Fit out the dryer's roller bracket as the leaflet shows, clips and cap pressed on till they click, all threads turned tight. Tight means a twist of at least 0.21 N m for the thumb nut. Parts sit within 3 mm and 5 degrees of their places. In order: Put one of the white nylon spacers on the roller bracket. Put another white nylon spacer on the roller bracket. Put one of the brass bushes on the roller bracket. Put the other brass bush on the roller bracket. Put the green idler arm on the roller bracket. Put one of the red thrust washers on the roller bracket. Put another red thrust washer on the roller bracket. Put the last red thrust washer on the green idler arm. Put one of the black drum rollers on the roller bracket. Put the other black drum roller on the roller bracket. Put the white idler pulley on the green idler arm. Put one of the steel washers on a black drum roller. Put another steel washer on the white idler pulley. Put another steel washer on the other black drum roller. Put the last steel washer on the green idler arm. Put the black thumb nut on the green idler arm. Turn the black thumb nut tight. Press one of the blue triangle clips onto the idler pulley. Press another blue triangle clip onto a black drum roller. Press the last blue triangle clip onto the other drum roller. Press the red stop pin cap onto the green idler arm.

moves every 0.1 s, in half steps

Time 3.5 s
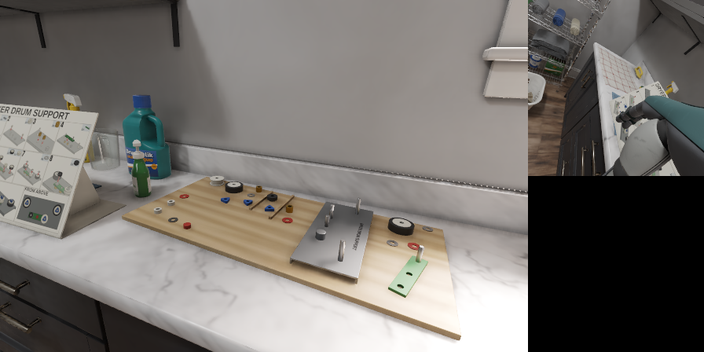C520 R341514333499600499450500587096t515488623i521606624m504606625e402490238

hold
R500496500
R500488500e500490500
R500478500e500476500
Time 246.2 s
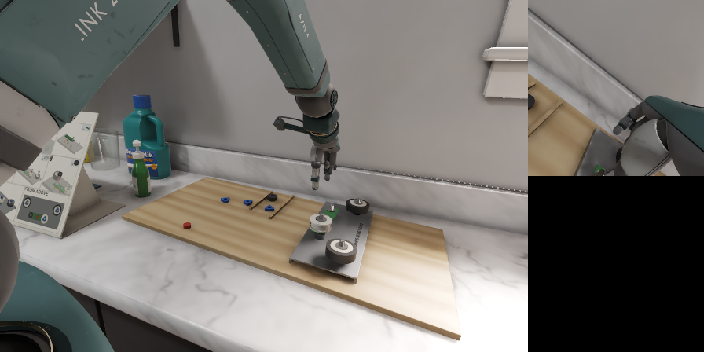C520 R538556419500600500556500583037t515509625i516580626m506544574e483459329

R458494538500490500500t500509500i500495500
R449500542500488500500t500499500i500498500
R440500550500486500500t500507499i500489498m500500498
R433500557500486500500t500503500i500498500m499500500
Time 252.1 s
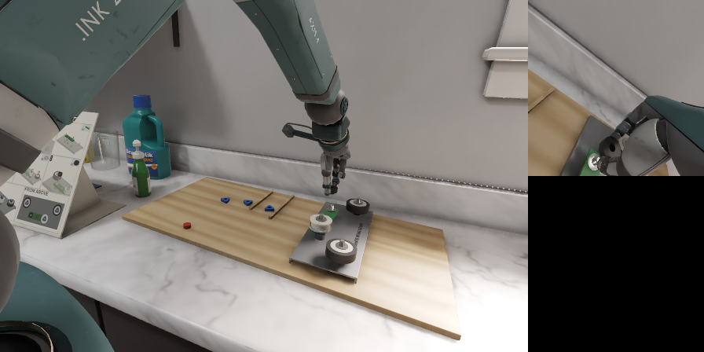C520 R544561412500600500561500580013t515527624i516566626m506545564e485459328

R511536489
R505526496
R502512499
hold
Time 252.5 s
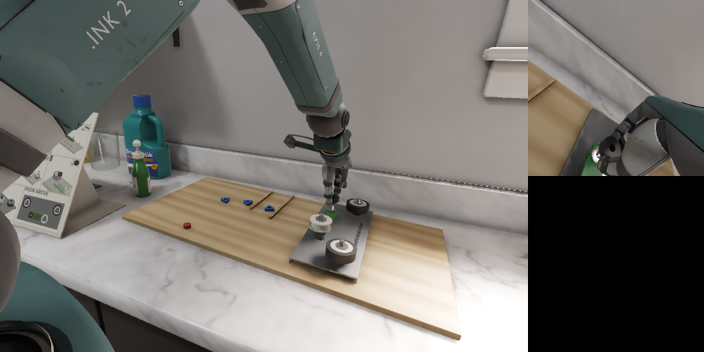C520 R545566411500600500561500579013t515527624i516566626m506545564e487462329

hold
R499506498
R499510498
R500510500
R500508500
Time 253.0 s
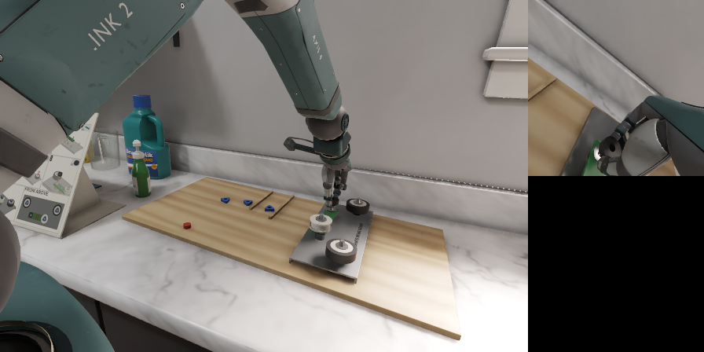C520 R545567411500600500561500579013t515527624i516566626m506545564e487462330

hold
hold
hold
R500504500
R500508500
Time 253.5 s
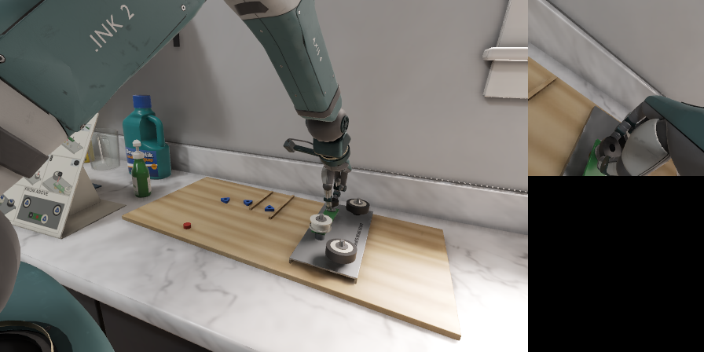C520 R545568411500600500561500579013t515527624i516566626m506545564e487462330

R500506500
hold
hold
R503498500504508505500
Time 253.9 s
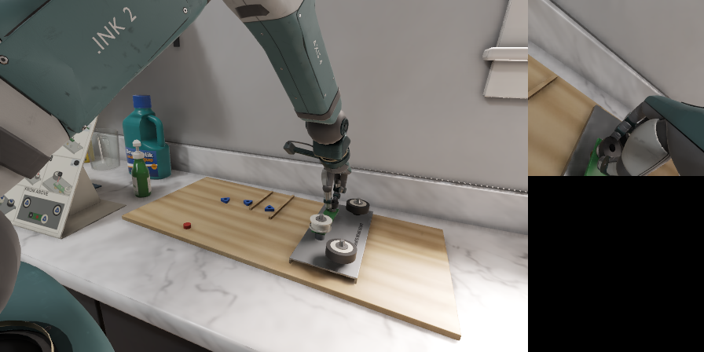C520 R545569411500600500561500579013t515527624i516567626m506545564e488463330

R504500499507520512500t502512497i501487496m500500499
R506500498513534520500
R506500495521548527500i501488497
R505500493529558531500
